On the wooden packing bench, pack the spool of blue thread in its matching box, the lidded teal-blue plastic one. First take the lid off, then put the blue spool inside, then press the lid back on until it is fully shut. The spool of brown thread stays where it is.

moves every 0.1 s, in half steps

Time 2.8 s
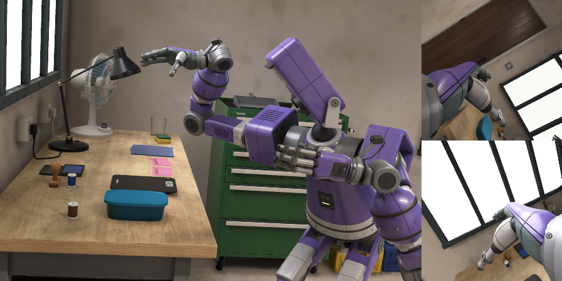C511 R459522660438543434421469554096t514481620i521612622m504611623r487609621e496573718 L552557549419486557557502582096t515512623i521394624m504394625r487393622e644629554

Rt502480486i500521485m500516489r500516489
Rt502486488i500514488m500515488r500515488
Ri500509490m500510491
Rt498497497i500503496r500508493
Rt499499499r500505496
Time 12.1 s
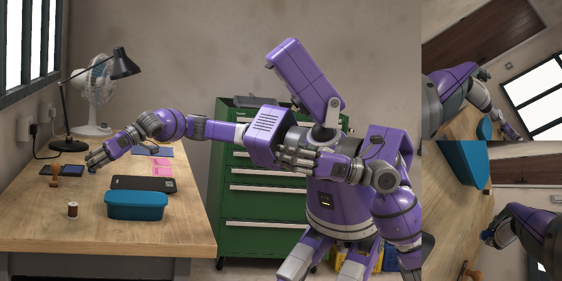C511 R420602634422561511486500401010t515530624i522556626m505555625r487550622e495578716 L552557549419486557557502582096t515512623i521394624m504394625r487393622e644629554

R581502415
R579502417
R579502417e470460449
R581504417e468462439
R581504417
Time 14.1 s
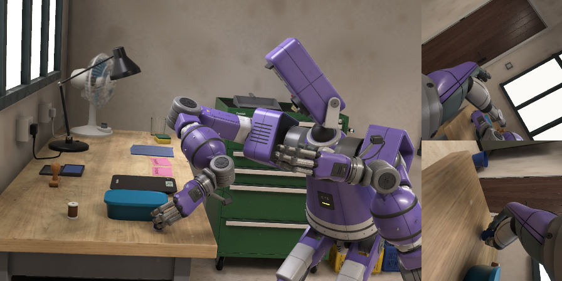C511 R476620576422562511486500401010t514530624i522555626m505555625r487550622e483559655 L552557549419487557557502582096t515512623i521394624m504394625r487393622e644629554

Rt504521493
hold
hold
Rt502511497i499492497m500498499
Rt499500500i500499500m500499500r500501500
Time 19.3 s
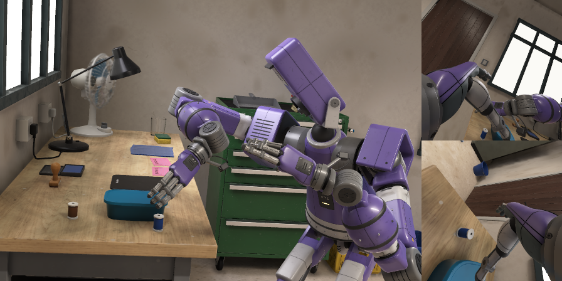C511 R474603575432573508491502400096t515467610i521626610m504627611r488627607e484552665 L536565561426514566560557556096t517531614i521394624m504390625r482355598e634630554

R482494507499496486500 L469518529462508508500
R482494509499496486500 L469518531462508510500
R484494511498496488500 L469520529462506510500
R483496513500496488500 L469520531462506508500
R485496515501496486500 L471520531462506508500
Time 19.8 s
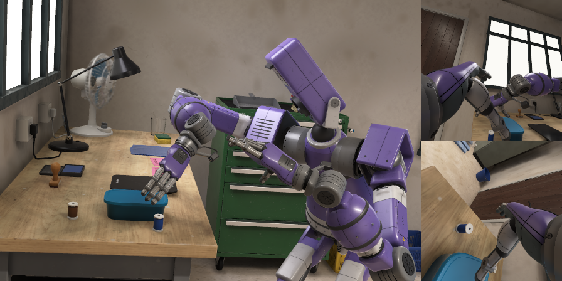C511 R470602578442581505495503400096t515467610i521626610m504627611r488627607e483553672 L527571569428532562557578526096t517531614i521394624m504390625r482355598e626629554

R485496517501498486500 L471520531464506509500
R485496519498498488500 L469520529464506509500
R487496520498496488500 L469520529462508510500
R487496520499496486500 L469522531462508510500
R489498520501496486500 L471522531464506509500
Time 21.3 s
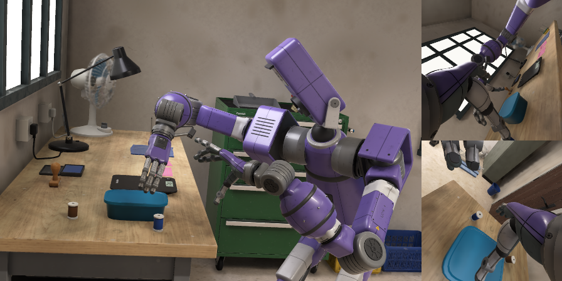C511 R466601596474597500506501400096t515467610i521626610m504627611r488627607e484560692 L503592591424560525532568434096t517531614i521394624m504390625r482355598e605622554

R507504528501496486500 L471528533464506509500e480478491
R507504526501496486500 L471530533462508510500e482470487
R509504524500498488500 L473530529464506511500e482470489
R509502524500498488500 L471532529464506509500e476480499
R507502522498496490500 L471532531464506509500
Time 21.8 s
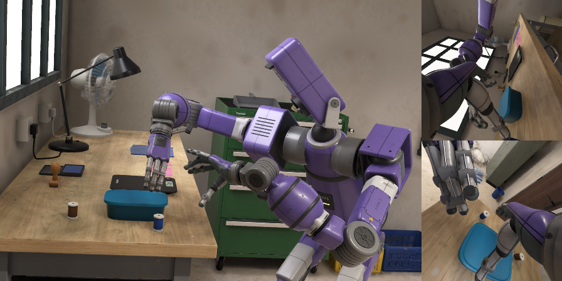C511 R469602603485599499509501400096t515467610i521626610m504627611r488627607e486564698 L495600599420559509523544413096t517531614i521394624m504390625r482355598e600616552

R501502518498496490500 L471532529462506508500
R499502514500498490500 L469534529462506510500
R500502512500498492500 L469534531462508510500
R498502510500498494500 L471532529464508509500
R498500508500498494500 L473532527466506509500
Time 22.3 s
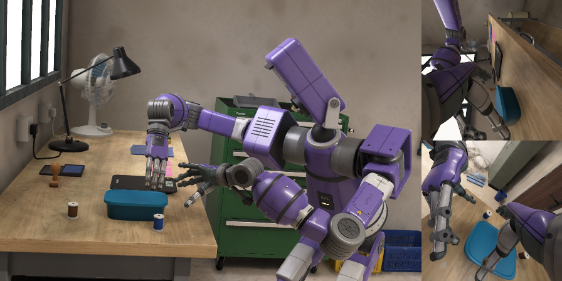C511 R469603606492600498511499401096t515467610i521626610m504627611r488627607e487565701 L487608606415553495514514402096t517531614i521394624m504390625r482355598e592613555

R498500506500500494500 L477528523472504507500
R498500506500500496500 L483522517478504505500
L490512512486502503500
L494506506
L498502502498500500500
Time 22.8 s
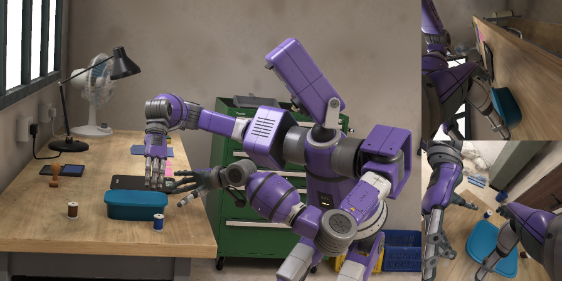C511 R469603607494600499512499401096t515467610i521626610m504627611r488627607e487566701 L484612609413549490512500401096t517531614i521394624m504390625r482355598e588611558

hold
hold
R498516500 L484512497
R498534500 L466524495
R498546500500500498500 L456532496
R498548500 L458532496e479490513
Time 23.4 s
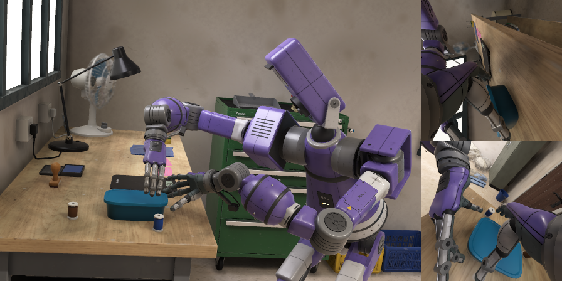C511 R468607607494600499512499401096t515467610i521626610m504627611r488627607e487567701 L479615609413549490512500401096t517531614i521394624m504390625r482355598e585611560

R500544500 L462528496e482478505
R500536500 L466522493e482472501
R500522500 L476516497e486480501
R500514500 L484512497e490486500
Le494492500
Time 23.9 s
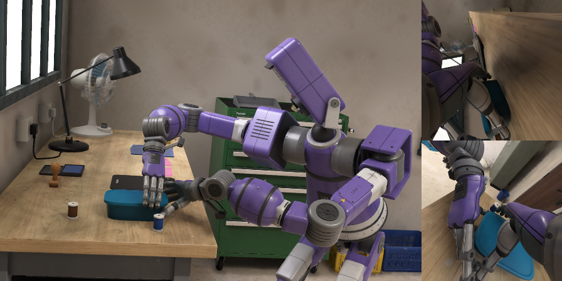C511 R468616607495600499512499401096t515467610i521626610m504627611r488627607e487569702 L471622608413549490512500401096t517531614i521394624m504390625r482355598e581606561

R500502500 L496500500
hold
hold
Rt502501503i501493507m500493508r498493507
Rt504511510m500492508r499493507
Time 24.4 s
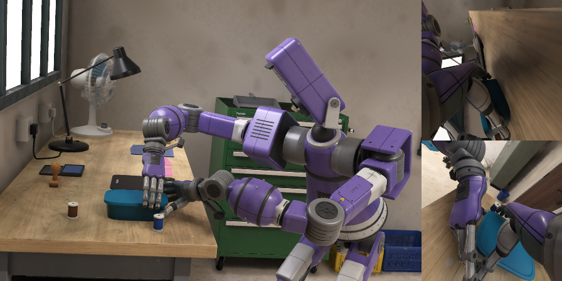C511 R468617607495600499512499401096t516467610i521625612m504626613r487626609e487569702 L470622608413549490512500401096t517531614i521394624m504390625r482355598e581606562

Rt500521513i500488508m500490508r499493507
Rt497525511i499482508m500486507r501491507
Rt496533509i500496503m500485506r500492505
Rt495545506i499492504m500484505r500493504 Lm499498499
Rt493554504i499479506m500481504r501489505 L500500500
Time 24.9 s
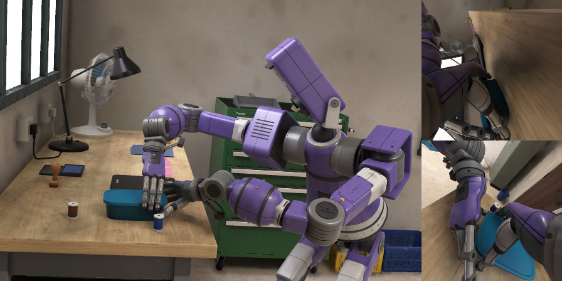C511 R468616607495600498512499401096t513485621i521617619m504615623r486618617e487569702 L470622608413549490512500401096t517531614i521394624m505392626r482355598e581606562

Rt492555501i500477507m500479504r501484507
Rt495550501i500480506r502482507
Rt502550502
Rt507549502m499478503r501481507
Rt508549502
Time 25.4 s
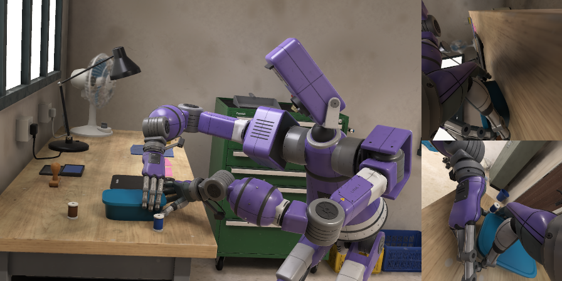C511 R468616607495600498512498401096t509489621i522613620m504615623r487619617e487569702 L470622608413549490512500401096t517531614i521394624m504390625r482355598e581606561

hold
R500504502502500500500 Lt499497502i500501500m499513501
Lt498489506i501508502m499522502
Lt498478509i500509502m499522501
Lt497473508i500511502m499519499
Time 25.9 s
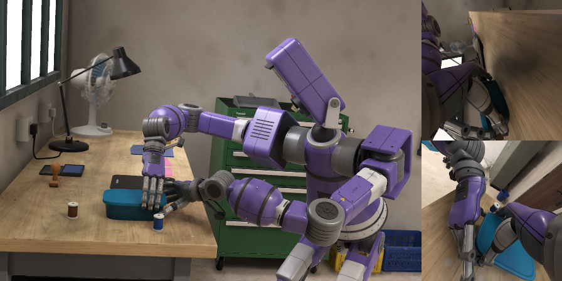C511 R468616607495600498512499401096t514489622i521614620m503614623r486618618e487569702 L470622608413549490511500401096t516520620i522401626m505405626r482355598e581606561

Lt498473505i500510501m499507499
Lt495477503i500508501m499521498
Lt491482501i500509500
Lt491485501i500512500
Lt492483501m500521498
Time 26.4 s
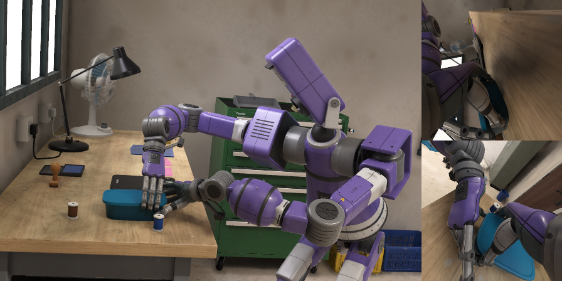C511 R468616607495600498512498401096t514489622i521614620m503615623r486618618e487569702 L470622608413549490511500401091t513514621i521409626m504406626r482355598e581606561

Lt492479502i500508500m500519498
Lt492478502i500507500m500518498
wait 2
R502502502504500496500 L498498500e498492496
R500498502504500494500 Le498486494
R500494500502500492500 L498500498
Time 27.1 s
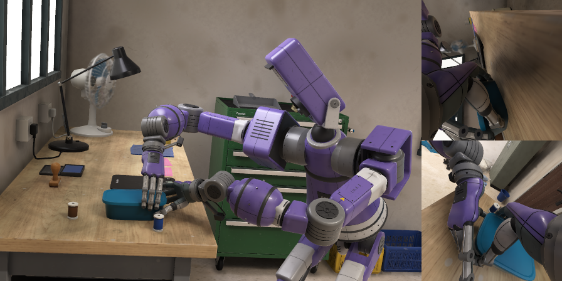C511 R468615607497600498512499401096t514489622i521614620m503614623r485618618e487569701 L470622608413549490512501401091t512513621i521409626m504406626r482355598e581605561

R500492500502500492500 Le498484494
R502492500504500492500 L498506498e498482492
R502490500504500494500 Le498480492
R502490500502500494500
R502488500 L498508498e498486496
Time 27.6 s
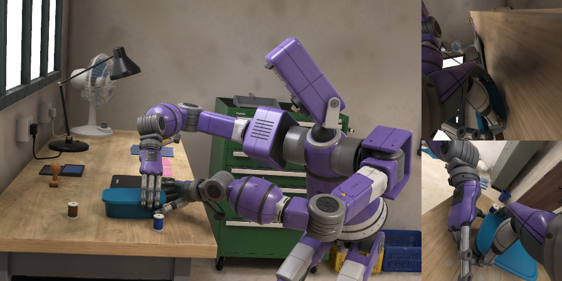C511 R468614607503600499512498401096t514489622i521614620m502614623r485618618e486568700 L470622608413548490512501401091t510513620i521408626m502405626r482355598e581602559

R502486500 Le498488496
R502484498
R502482498
R502480498
R502478498
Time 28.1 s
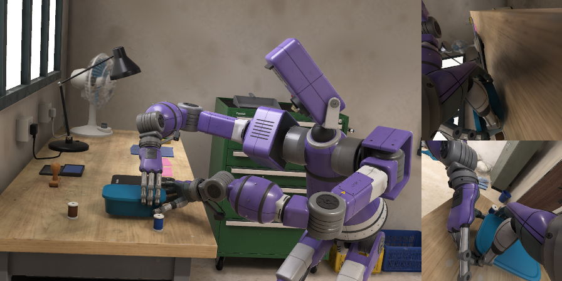C511 R468612607503600499512499401096t514489622i522613620m502614623r485618618e486568700 L470622608413548490512501401089t505512620i522410626m502405626r482355598e580600559

R502476498 L500510498t508481503
R502470498502500502500 Lt513482504
R500470500502500506500 Lt513483504
R502472502500500508500 Lt503483503
R502472502500500508500 Lt494483502m502517499
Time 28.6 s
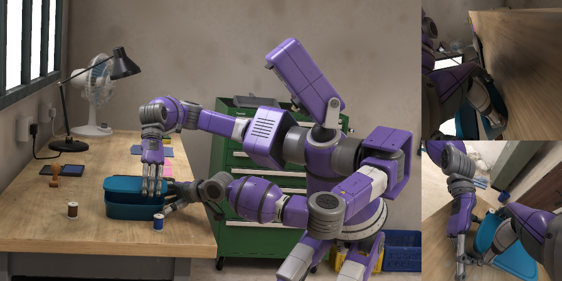C511 R468605607500600499512499401096t516489622i522613620m502614623r485617618e486566700 L470623608413548490512500401088t516512621i523411626m502407626r482355598e580600559

R500478500500500506500 Lt488482501
R500484498500500504500
hold
hold
R500500500
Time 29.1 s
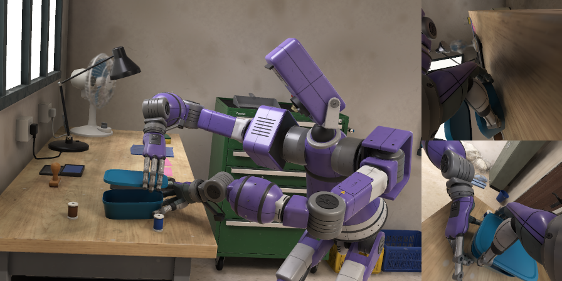C511 R468602607497600499512500401096t516489622i522613620m502614623r485617618e487565700 L470623608413549490512500401088t506511620i523411626m503405626r482355598e580600559

hold
Lt506502501i500493500m500492500
Lt516516496i499500501m500482498
Lt521517495i499503502m500478496
Lt514513495i499501501m500484497
Lt500506497i500494500m500498500
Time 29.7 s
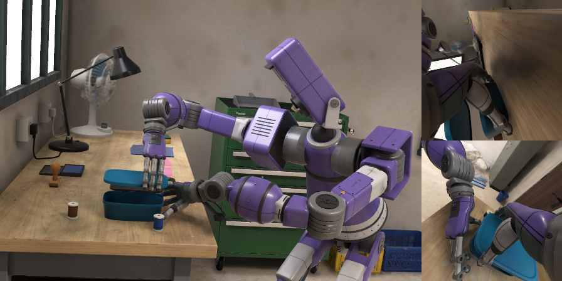C511 R468602607497600499512500401096t516489622i522613620m502614623r485617618e487565700 L470623608413549490512500401096t525527616i522411628m503384624r482355598e580600559

Lt492503498i500489498m501506501
Lt492503498i500489497m501507501
Li499490497
Lt499502499i499494498
Li499498500
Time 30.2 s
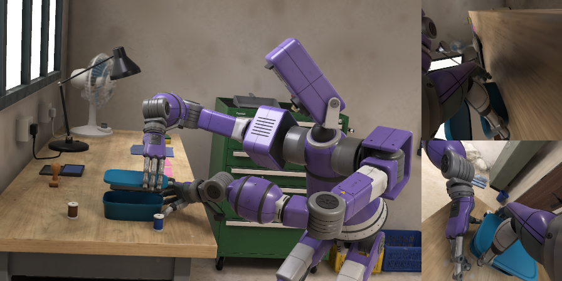C511 R468602607497600499512500401096t516489622i522613620m502614623r485617618e487565700 L470623608413549490512500401096t517531614i521395624m504390625r482355598e580600559

Li500499500
hold
hold
R482490497 L516486503
R460478494 L532472503
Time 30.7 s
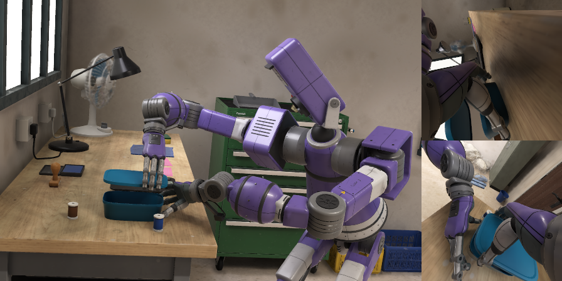C511 R467602607497600499512500401096t516489622i522613620m502614623r485617618e486565700 L471622608413549490512500401096t517532614i521394624m504390625r482355598e581600558

R434466491e489486466 L546458504
R418458491e486484451 L550456506
R404454488e485476435 L544462506
R408454488 L530474503
R440470492 L516486501
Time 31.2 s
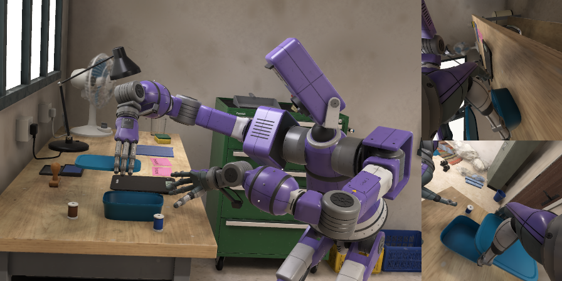C511 R446591604498600499512499401096t516489622i522613620m502614623r485617618e483559686 L482612609413549489512500401096t517532614i521394624m504390625r482355598e587597551

hold
hold
hold
R470486497 L501500478500506498500t498476510i500505501m500509500r505544524
R444474494 L502500454500510494500t498470510i500511501m500515500r505549524
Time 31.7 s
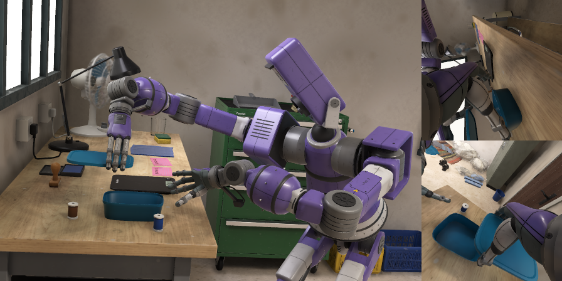C511 R441588604497600499512499401096t516489622i522613620m502614623r485617618e483558682 L483612608413549491510500401096t516527616i521396625m504392625r483364606e588596550

R446474492 L501502426500514490500t499473508i500512501r504541515
R468484495 L501502412500518488500t500485503i500512500m500513501r501517502
R486492499500500502500 L502500404500520488500t500490501i500512500m500513501r501511500
L504500404500522488500t500492500i500504500r500512500
L503500418498520488500t500493500i500504500m500505500r500506500
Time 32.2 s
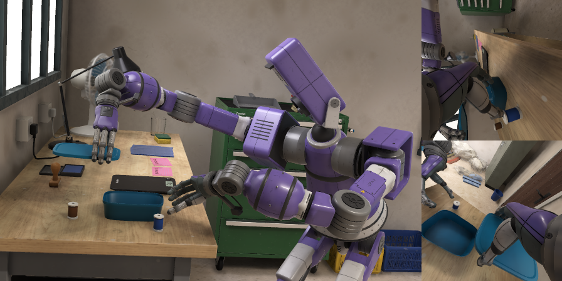C511 R434584603496600499512499401096t516489622i522613620m502614623r485617618e483555673 L484613586418558504495500400066t515495625i521414626m504414626r488412621e590595548

L501500430498516490500t500499500i500503500r500505500
R500500500 L500500454500510494500t501483499i500515499m500507499r500502500
L501500476t500498500i500501500m500501500
L500500490498502498500t500501500i500498500
Lt499506500
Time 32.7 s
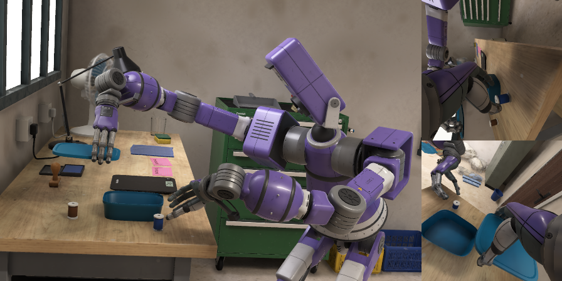C511 R434585603496600499512500401096t516489622i522613620m502614623r485617618e483555673 L484613576422562511486500401054t515488625i521419625m504418625r487416621e587593550

L498500500500500500500i500498500
Li500499500
L498502500t500498500i500503500m500503500r500503500
L488514504t500500499i500501500m500501500r500505500
L476526505t501487498i500508499m500504499r500504500
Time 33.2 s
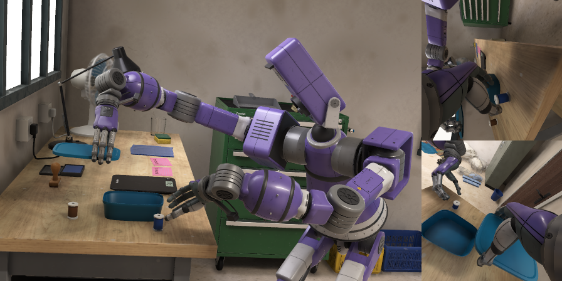C511 R434584603496600499512500401096t516489622i522613620m502614623r485617618e483555673 L483614576422561511486500401055t515489625i521419625m504418626r487419621e586593551

L468530505t500499500i500502500m500503500
L470528505t500492500i500505500m500504500
L474522505t500502500i500498500m500501500e477494519
L480516503t500501500e481490513
L490508500i500498500m500499500
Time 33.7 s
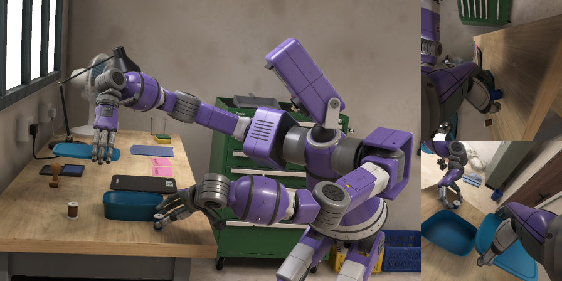C511 R433585603496600499512500401096t516489622i522613620m502614623r485617618e483555673 L476620577422562512486501401047t515484624i521422625m504422625r487420621e579593556

hold
hold
L500500500
Lt500497500i500503500m500503500r500503500
Lt500495500i500505500m500505500r500505500
Li500505500m500505500r500505500
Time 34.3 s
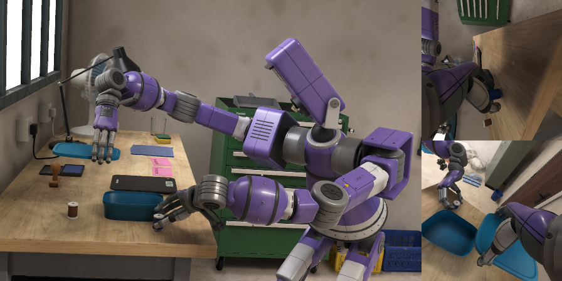C511 R434585603496600499512499401096t516489622i522613620m502614623r485617618e483555673 L476620577422562511486500401042t515482624i521425625m504425625r487424621e579593557

Lt500496500i500505500m500505500r500505500
Lt500496500i500505500m500505500r500505500
Li500505500m500505500r500505500
Lt500496500i500505500m500505500r500505500
Lt500496500i500505500m500505500r500505500
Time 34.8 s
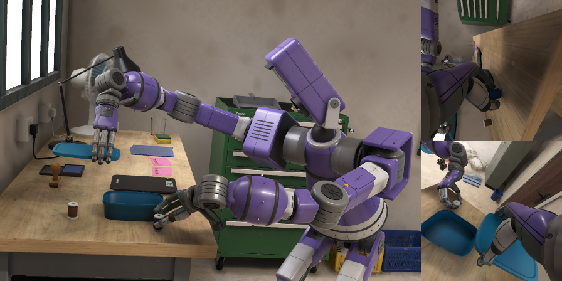C511 R434585603496600499512500401096t516489622i522613620m502614623r485617618e483555673 L476620577422562511486500401029t515476624i521432625m504432625r487432621e579593557

Lt500496500i500505500m500505500r500505500
Lt500496500i500505500m500505500r500505500
Lt500496500i500505500m500505500r500505500
Lt500496500i500505500m500505500r500505500
Lt500495500i500505500m500505500r500505500
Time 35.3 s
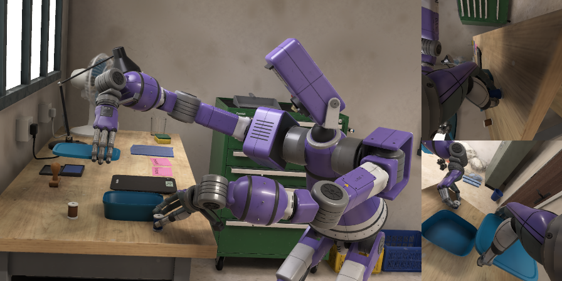C511 R434585603496600499512499401096t516489622i522613620m502614623r485617618e483555673 L476620577422562511486500401015t515471624i521440625m504440625r487440621e579593557

Lt500495500i500505500m500505500r500505500
Lt499500500i500501500m500505500r500505500
Lt500496499i500503499m500501499r500506500
Lt501488496i500506497m500502498
Lt502480493i499510496m500503497
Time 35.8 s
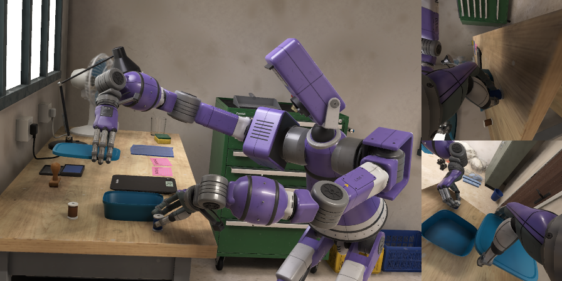C511 R434585603496600499512499401096t516489622i522613620m502614623r485617618e483555673 L476620577422562511486500401011t515469624i521442625m504443625r487446622e579593557

Lt502478493i499511496m500505498r500501500
Lt501480494m500506498
Lt501481494
Li500513495r501502499
Lm501506497
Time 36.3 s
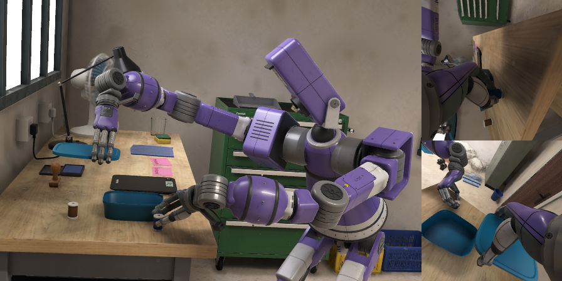C511 R434585603496600499512499401096t516489622i522613620m502614623r485617618e483555673 L476620577422562511486500401010t516467624i521442625m503442626r487446622e579593557

L500496500
L498480500e500482496
L498458500e500464492
L498434502500498500500
L494422508500496500500
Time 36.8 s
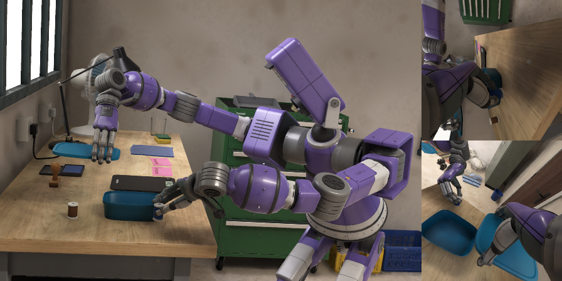C511 R434584603496600499512499401096t516489622i522613620m502614623r485617618e483555673 L475610577422562511487500401010t516467624i522442625m504443625r488446622e579587556

L477434527500484500500
L458456550500472500500
L445480566500464500500
L443494568500460500500
L443502568500460500500
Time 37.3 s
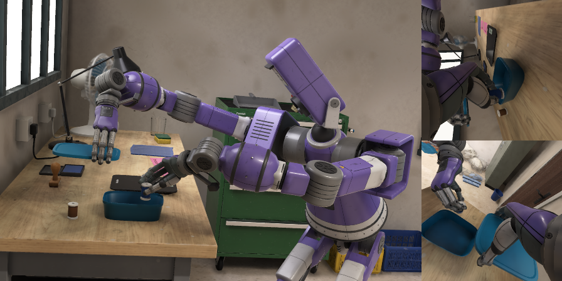C511 R434585603496600499512500401096t516489622i522613620m502614623r485617618e483555673 L464603590423562489514500401010t516467624i522442625m504443625r488446622e575580559

L447504564500464502500
L454502556500470502500e468460543
L464502543500476502500
L477502525500484502500
L490502512500492500500
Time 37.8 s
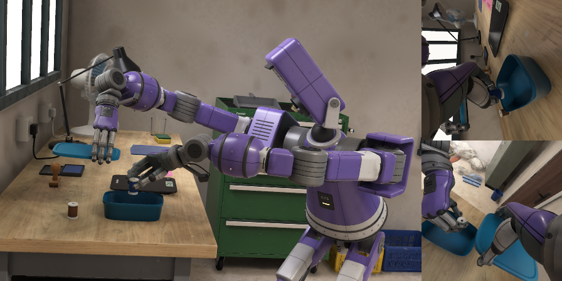C511 R433585603496600499512500401096t516489622i522613620m502614623r485617618e483555673 L454603601426561473535501406010t516467624i522442625m504443625r488446622e567572569

hold
hold
L500500500
hold
L498504500
L496520498
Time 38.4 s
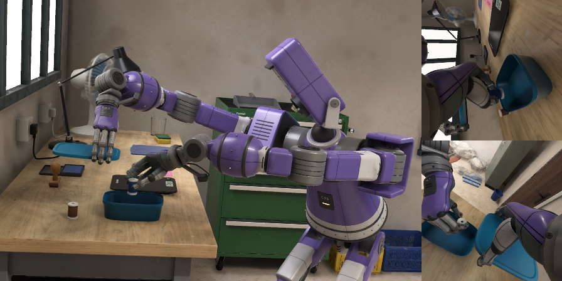C511 R434584603496600499512499401096t516489622i522613620m502614623r485617618e483555673 L454604601427562472536500407010t516467624i522442625m504443625r488446622e567572570

L492540498
L492554496
L494556498
L498548500
L500538500
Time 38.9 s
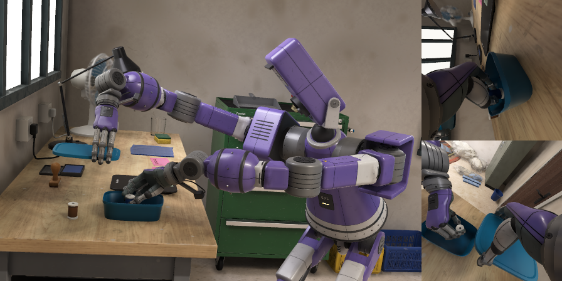C511 R434585603496600499512500401096t516489622i522613620m502614623r485617618e483555673 L453616600427562472536500407010t516467624i522442625m504443625r488446622e566580571

L500524500
L500516500
hold
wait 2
Lt500491497i499506498m500503499
Lt499500500i500501500m500501500r500501500
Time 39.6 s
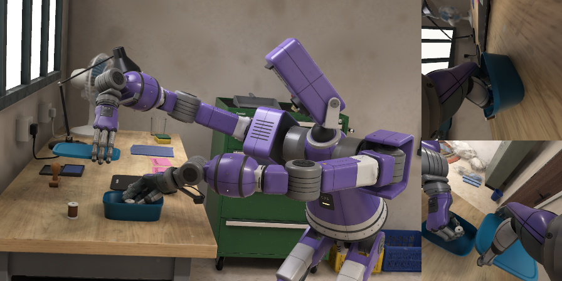C511 R434585603496600499512499401096t516489622i522613620m502614623r485617618e483555673 L453619600426562472536500407010t516468624i522442625m504443625r488446622e566582572

Lt500501500i500499500m500499500r500499500
Lt500501500i500498500m500498500r500498500
Lt500501500i500497500m500497500r500497500
Lt500502500i500497500m500497500r500496500
Lt500507500i500491500m500490500r500490500
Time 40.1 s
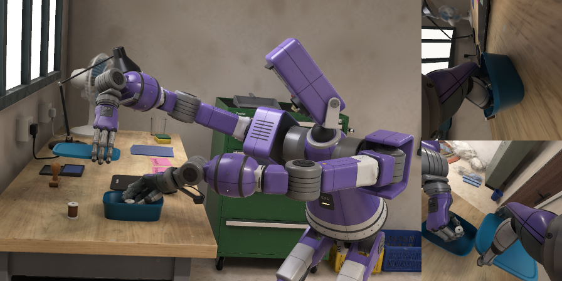C511 R434585603496600499512500401096t516489622i522613620m502614623r485617618e483555673 L453619600427562472536500407016t515471625i522439626m504439626r488443622e566582572

Lt500511500i500488500m500487500r501487499
Lt500508500i499490500r500489499
Lr500490500
hold
hold
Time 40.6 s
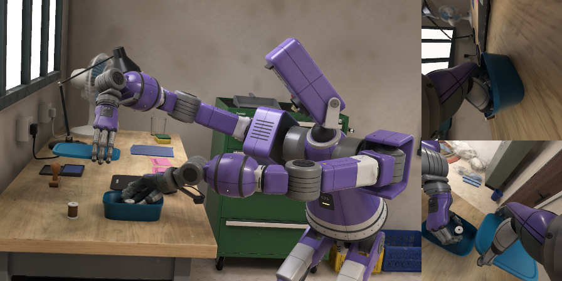C511 R434585603496600499512499401096t516489622i522613620m502614623r485617618e483555673 L453619600427562472536500407038t515480625i521427626m504427626r488427622e566582572

hold
hold
L502492502e500486498
L506474502
L508458502
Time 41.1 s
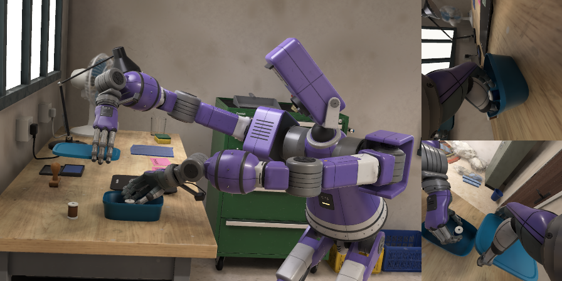C511 R434584603496600499512499401096t516489622i522613620m502614623r485617618e483555673 L453616600426562472536500407039t515480625i521427626m504426626r488426622e566579571

L510450502
L514444499
L521440487
L529438465e530462461
L538442441e540464450
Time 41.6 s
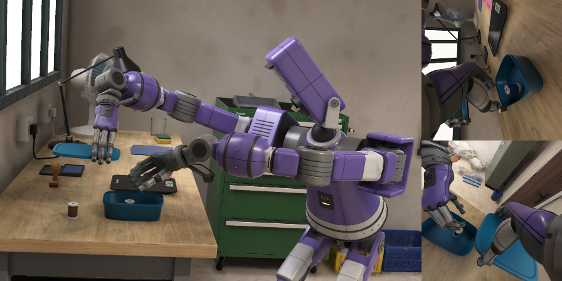C511 R434585603496600499512499401096t516489622i522613620m502614623r485617618e483555673 L459601596426562472536500407039t515480625i521427626m504426626r488426622e570571565

L545446426500498500500
L549446418
L549448420
L547450420
L539458433e541486468
